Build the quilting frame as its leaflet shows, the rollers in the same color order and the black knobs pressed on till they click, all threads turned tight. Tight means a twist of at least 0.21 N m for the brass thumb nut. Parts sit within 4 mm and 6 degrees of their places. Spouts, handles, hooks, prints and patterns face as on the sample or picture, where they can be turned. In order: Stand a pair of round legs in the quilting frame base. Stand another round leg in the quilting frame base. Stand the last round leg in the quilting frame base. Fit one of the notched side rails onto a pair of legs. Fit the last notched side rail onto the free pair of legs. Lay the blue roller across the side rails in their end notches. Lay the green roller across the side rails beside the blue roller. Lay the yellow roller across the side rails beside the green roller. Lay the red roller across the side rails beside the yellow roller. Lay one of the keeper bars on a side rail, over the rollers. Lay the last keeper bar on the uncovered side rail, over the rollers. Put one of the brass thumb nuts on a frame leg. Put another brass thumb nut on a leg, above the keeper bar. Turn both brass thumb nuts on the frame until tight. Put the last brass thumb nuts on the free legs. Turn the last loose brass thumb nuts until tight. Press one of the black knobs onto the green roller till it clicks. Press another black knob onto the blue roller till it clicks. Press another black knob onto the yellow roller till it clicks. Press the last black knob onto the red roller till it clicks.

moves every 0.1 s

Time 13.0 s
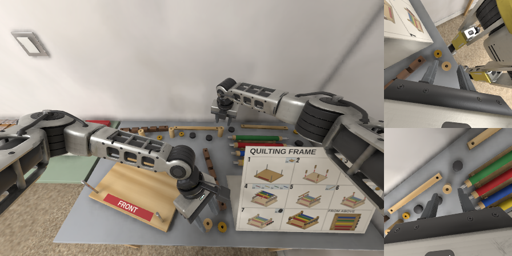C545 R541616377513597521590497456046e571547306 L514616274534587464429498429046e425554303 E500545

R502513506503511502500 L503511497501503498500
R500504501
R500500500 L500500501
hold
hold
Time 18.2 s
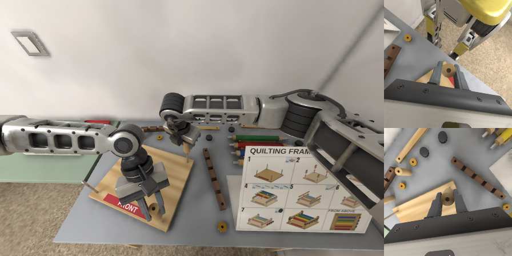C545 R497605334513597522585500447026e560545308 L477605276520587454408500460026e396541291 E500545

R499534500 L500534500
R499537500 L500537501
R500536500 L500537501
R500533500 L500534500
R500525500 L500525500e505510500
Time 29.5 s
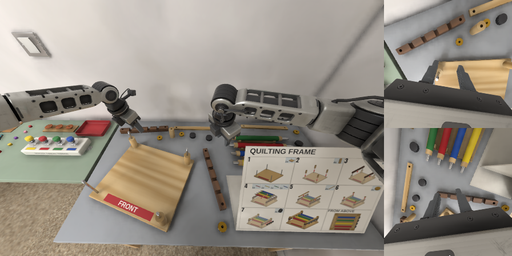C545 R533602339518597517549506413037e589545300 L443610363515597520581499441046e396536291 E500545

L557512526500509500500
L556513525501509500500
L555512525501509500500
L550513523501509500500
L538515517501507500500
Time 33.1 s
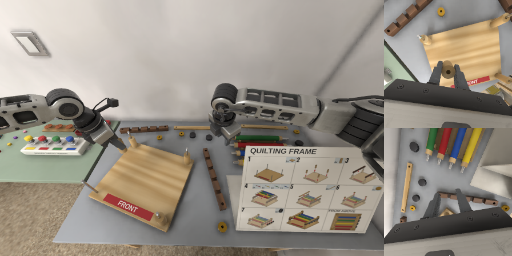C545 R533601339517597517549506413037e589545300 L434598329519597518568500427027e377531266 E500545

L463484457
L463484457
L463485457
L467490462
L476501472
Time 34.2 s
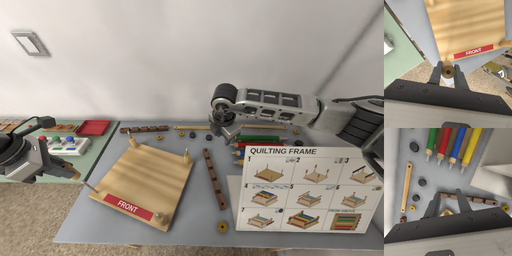C545 R533601338518597517549506413037e589545300 L411593302519597517568500427027e371530228 E500545

L500516500
L500516500
L500512500
L500510500
L500509500
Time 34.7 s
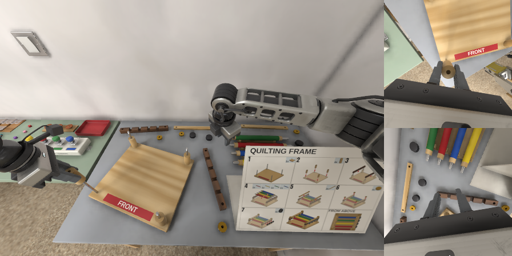C545 R533601339518597517549506413037e589545300 L411600302519597517568500427027e371530229 E500545

L500505500
hold
hold
L500512500
L500526500
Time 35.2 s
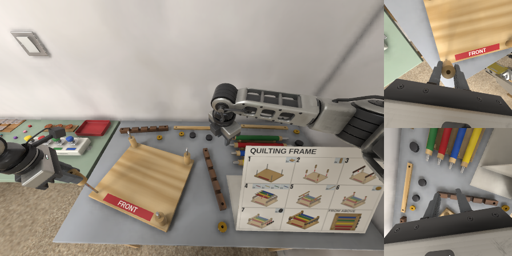C545 R533601339517597517549506413037e589545300 L411603302519597518568500427027e371530230 E500545

L500535500
L500537500
L500536500
L500533500
L500525500
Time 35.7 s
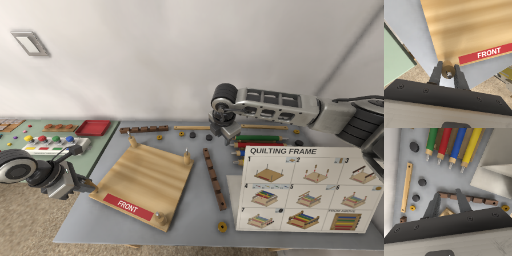C545 R533601338518597517549506413037e589545300 L412622302519597517568500427027e371532239 E500545

L500516499
L500508499
hold
hold
L500500500500500500500
hold
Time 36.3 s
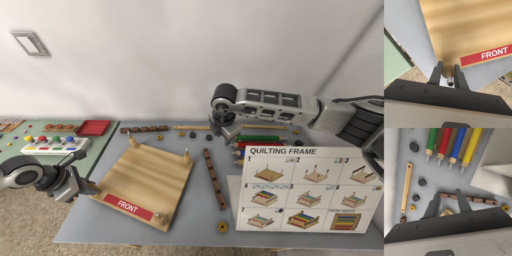C545 R533601338518597517549506413037e589545300 L412626302519597518568500427027e371533241 E500545

hold
hold
L500500500500500500511
hold
R501500500
R513500500500505501500 L500489500
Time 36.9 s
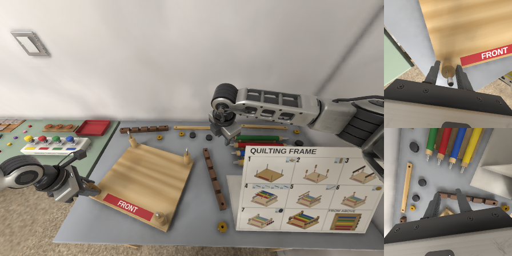C545 R533601338517597517548506413037e589545300 L412626302519597518568500427038e371533241 E500545

R528500500500511502500 L500474500
R543500499501517503500 L501459501
R553501499501521503500 L503449501499499500500
R558501499501523502500 L517454503498495500500
R558500499501523502500 L534466506496491500500
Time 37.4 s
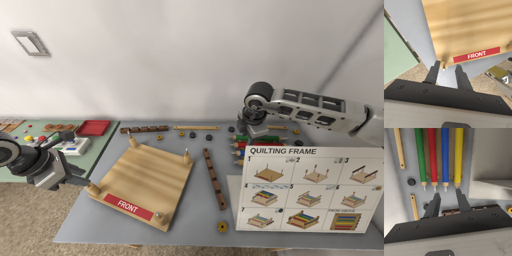C545 R559601338518598512514510402037e605544289 L416604303518597517572499430038e371530234 E500545

R549500500501519502500 L547479509495488500500
R538501500501515501500 L553488511495486500500
R522500500500509500500 L556493511495486501500
R508500500500503500500 L556494511495485501500e519503568
L556495511495485500500e525500566
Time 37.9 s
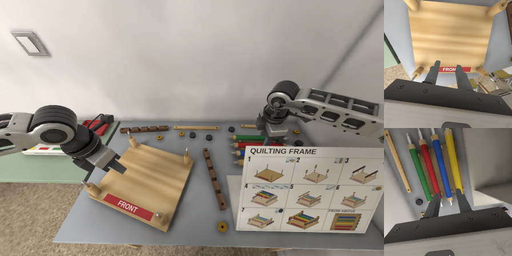C545 R573602338518598510495511401037e613543281 L445598308512599512587495451038e376533262 E500545

L555494511496485500500
L556494510496485501500
L556494511496484501500
L557494511496484501500
L556494510496485501500e555497544
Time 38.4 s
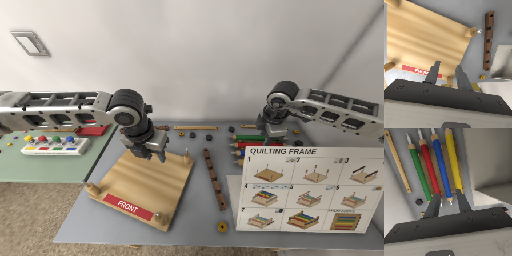C545 R573602338519598510496511401037e613543281 L476595314507599507597494479038e398534293 E500545

Re500497501 L556493510496485501500e556497537
L556493510497485502500e557500530
L556494510497485502500e558499524
L556495510497486502500
L556497510497486502500
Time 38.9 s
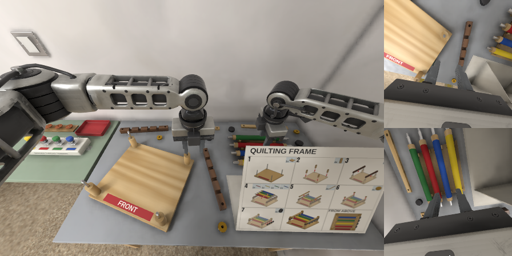C545 R573602338519598510496511401037e613542281 L506592319502600502600498506038e430533309 E500545

L554501509498487502500
L541520504499491501500
L525540498500496500500
L514545496e516520497
L509536497
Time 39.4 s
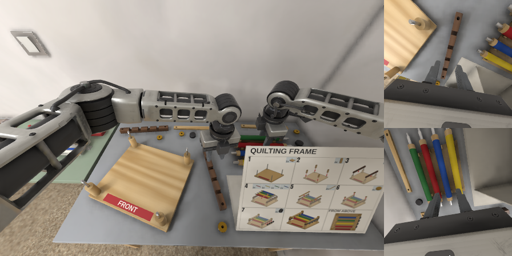C545 R573601338519598510496511401037e613542281 L523606319500600500598500518038e452540309 E500545

L506520499
L502508499
hold
hold
L500511500
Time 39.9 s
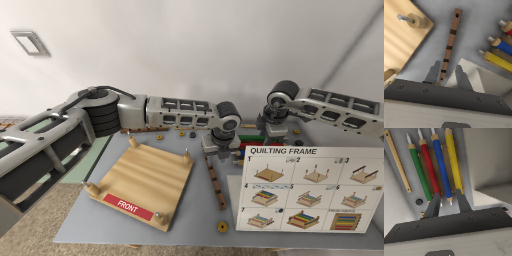C545 R573601338518598510496511401037e613542281 L524610319500600500598500518038e453543309 E500545

L500524500
L499537500
L499543500
L500542499
L500537500
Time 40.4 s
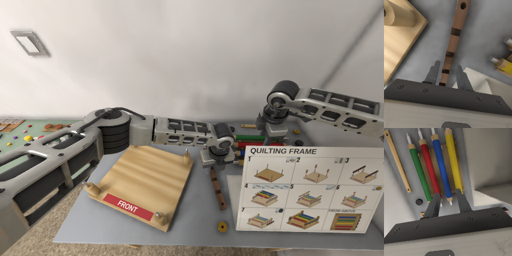C545 R573601338518598510496511401037e613542281 L524631319500600500598500518038e456553306 E500545

L500528500
L500518500e504506497
L500509500
hold
hold
hold
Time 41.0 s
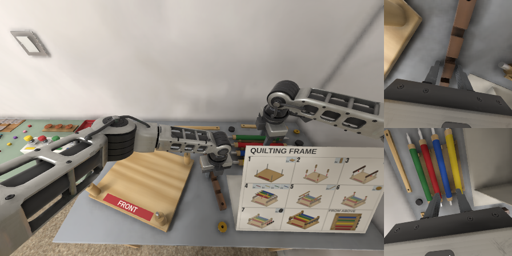C545 R573601338518598510496511401037e613542281 L523638319500600500598500518038e458557304 E500545

L500499500500500500462
hold
L500500500
hold
L498493501
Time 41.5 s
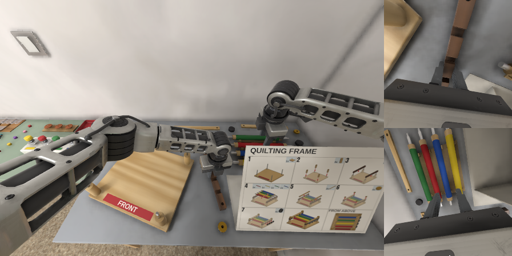C545 R573601338518598510496511401037e613542281 L523637319500600500598500517021e458557304 E500545

L494479502
L490464504
L486453504500501500500
L478452499499505500500e470471509
L468458490499512500500
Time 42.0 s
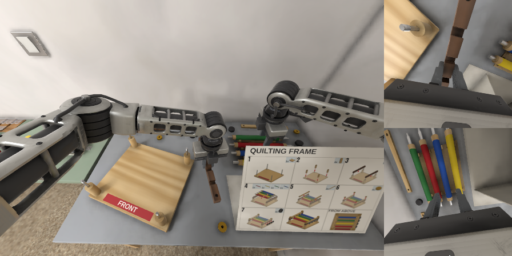C545 R573602338518598510496511401037e613542281 L515616319501600500599499512021e447547308 E500545

L460465482500518500500
L457468479500520500500
L457469478500521501500
L457470478499521501500
L463478481499518501500e462483489
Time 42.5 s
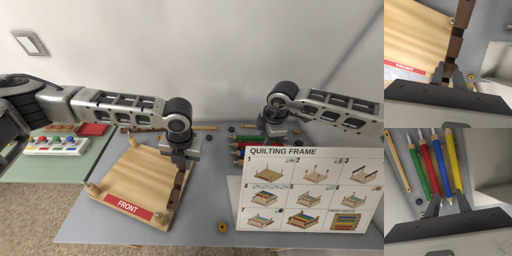C545 R573602338518598510496511401037e613542281 L492600309501600500597499475021e422536306 E500545

L474493486500513500500e475490491
L485503492500508500500
hold
hold
L500500500
hold
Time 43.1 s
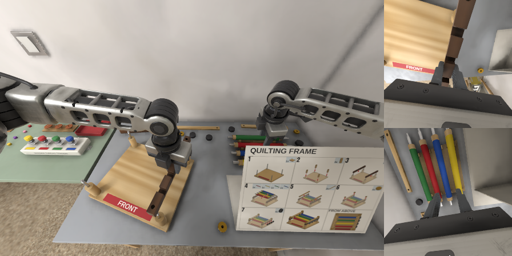C545 R573601338518598510496511401037e613542281 L487599306501600500594499466021e415533304 E500545

L500504499
L500512499500500501500
L500516499
L500514500
L500510500500499500500
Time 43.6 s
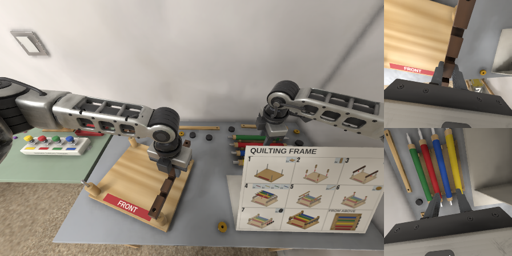C545 R573601338518598510496511401037e613542281 L487605305500600500594500466021e416536304 E500545

L500508500
L500507500
hold
hold
hold
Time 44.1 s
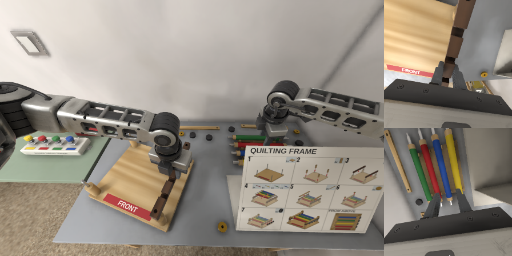C545 R573601338518598510496511401037e613542281 L487607305500600500594500467021e416538304 E500545

L500513500
L500525500
L500525499
L500518500
L500510500
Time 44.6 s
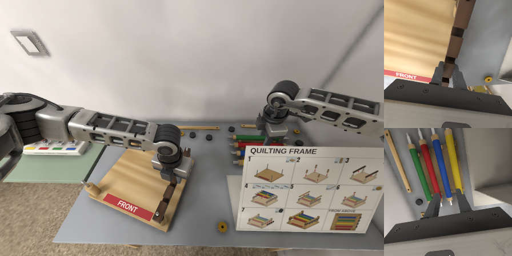C545 R573601338518598510496511401037e613542281 L487617305500600500594500467021e417543303 E500545

hold
R500500500
hold
L500500500
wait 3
L500500500500500500511
hold
hold
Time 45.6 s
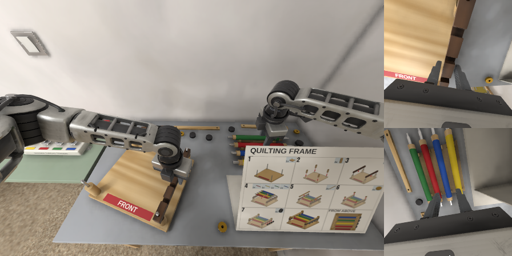C545 R573601338518598510496511401037e613542281 L487617305500600500594500466032e417543303 E500545

hold
R500499500
R500487500 L500492500
R500471500 L500482500
R500454500 L500470500
R500444500 L500461500
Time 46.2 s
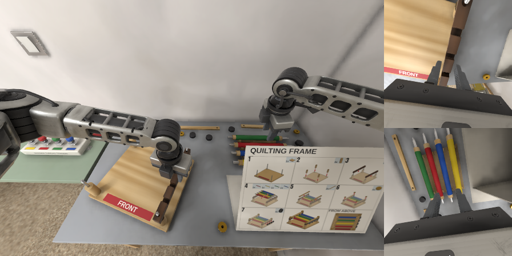C545 R573590338518598510496511401037e614538281 L487610305500600500594500466032e416540304 E500545

R500439500 L500457500
R500440500e497474506 L500458500
R500448500e497469504 L500465500e498487500
R500460500e497470502 L500474500e499483501
R500477500e498479500 L500486500
